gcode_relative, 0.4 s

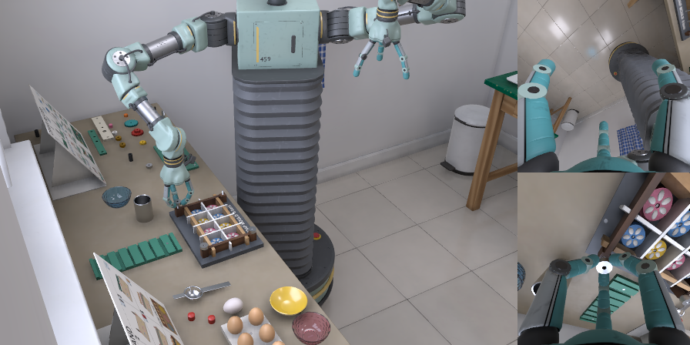R 414 -348 75, 0 0 -100, 91 42 0, 19, tips 0 -16 146, 15 9 146, -17 10 146. L 358 289 506, 0 0 -100, 34 -94 0, 142, tips 0 82 147, 71 -41 147, -71 -41 147. Base. Camera 1908 -127 1200, -83 3 -56, 4 100 -1

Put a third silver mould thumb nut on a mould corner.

T1 G91 G1 X0.5 Y0.4 Z-8.1 A0.0 B0.0 C0.0 S4.9
T1 M100 (middle) 0.4 -1.4 -1.0
